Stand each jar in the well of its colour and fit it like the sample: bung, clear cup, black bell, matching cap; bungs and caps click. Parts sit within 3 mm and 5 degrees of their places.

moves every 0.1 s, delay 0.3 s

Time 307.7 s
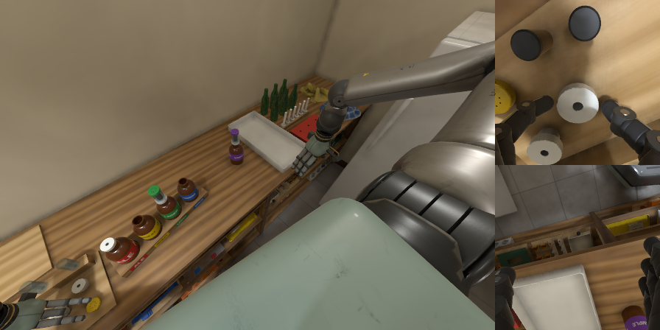C552 R563640360500600500414501448126t500425645i523574647m500574647r477574647e608524318 L337688238500600500401500488046t500533645i523401632m500469647r477400631e359563189

Lt500490498i500497497m500515496r500498498
Lt500473490i500500499m500540481r500501500
L500498500t500459478i500503502m500556460r500504503
L501493500t500456474i500505504m500558454r500506505
L503486502t500456474i500504503m500558454r500505504
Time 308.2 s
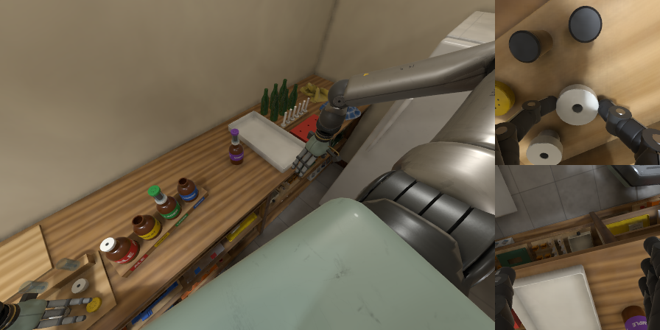C552 R563640360500600500415501448126t500425645i523574647m500574647r477574647e608524318 L337688238500600500401500488038t500529645i523401633m500473647r477400632e359563189

L507477507t500457475i500503502r500503502
L512469513t500458476i500502501m500559454r500503502
L518465520
L522461527i500499499r500503502
L525460529
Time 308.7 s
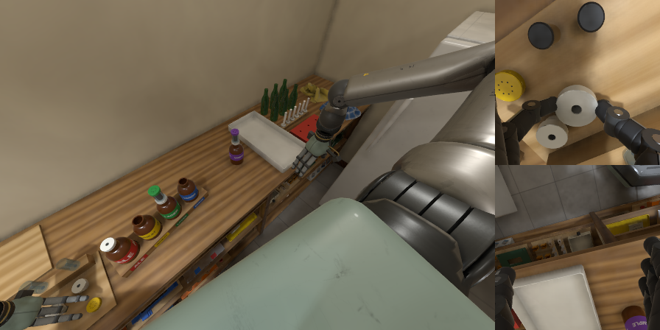C552 R563640360500600500414501448126t500425645i523574647m500574647r477574647e608524318 L339680240500600500401500488034t500526644i523411640m500474646r477409639e359560187

L525460529
L524460529e497488516
L525460529e496486521
L526463530
L528467532
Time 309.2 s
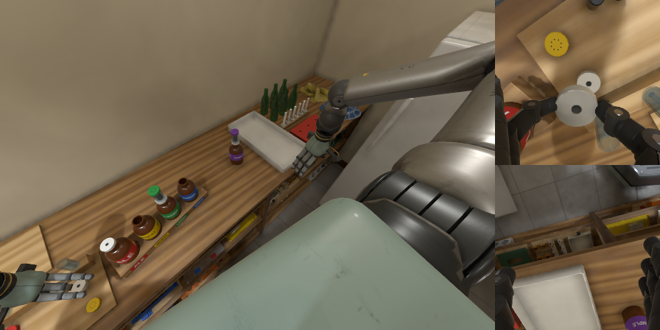C552 R563640360500600500414501448126t500425645i523574647m500574647r477574647e608524318 L351660255499600500401499488034t500526644i523416643m500474646r477412641e358555188

L530473535e499484537
L532479538e502476546
L533485540e505478550
L534492540e508481550
L534500541e511489552
